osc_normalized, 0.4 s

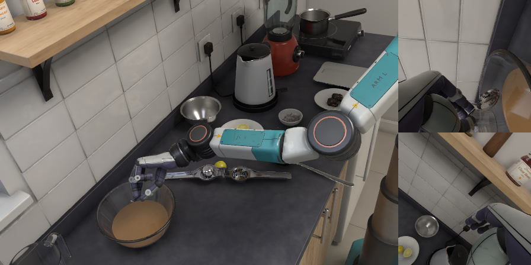R 445 79 528, 0 0 -100, 100 0 0, 93, tips 15 -10 122, 21 103 119, 4 105 123, -13 105 119, -28 102 98. L 578 628 148, 8 75 -65, -96 -13 -26, 1, tips 16 -37 122, 24 -54 121, 7 -53 123, -8 -29 64, -17 -31 57. Camera 7 1101 894, 47 -63 -62, -85 -52 -11

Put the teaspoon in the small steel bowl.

[0.000, 0.000, 0.000, 0.000, 0.000, 0.000, -1.00, 0.000, 0.000, 0.000, 0.000, 0.000, 0.000, 0.000, 0.000, 0.000, 0.000, 0.000, 0.000, 0.000, 0.000, 0.000, 0.030, -0.025, -0.017, 0.400, 0.113, -0.129, 1.00, 0.000, 0.000, 0.000, 0.000, 0.000, 0.000, 0.000, 0.000, 0.000, 0.000, 0.000, 0.000, 0.000, 0.000, 0.000]
